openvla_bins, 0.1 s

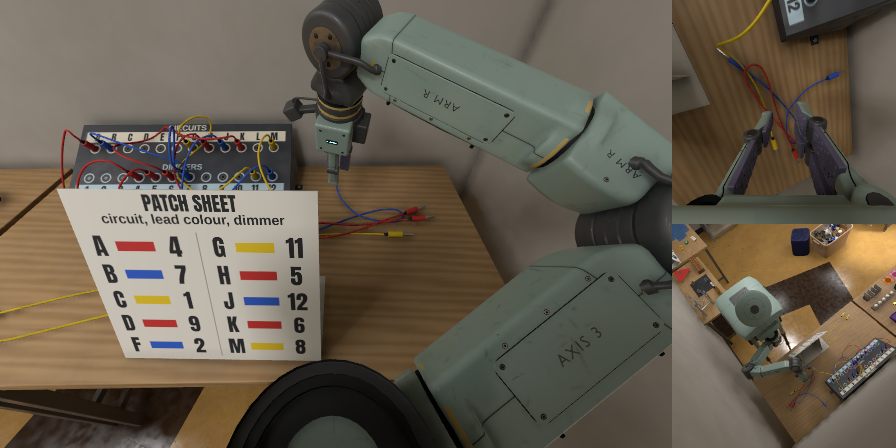R 0 -108 506, -3 41 91, 24 -88 41, 28. Base. Head -2 47. Camera 1311, 0 -68 -73

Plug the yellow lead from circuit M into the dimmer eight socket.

141 135 133 121 139 113 60 128 128 128 128 128
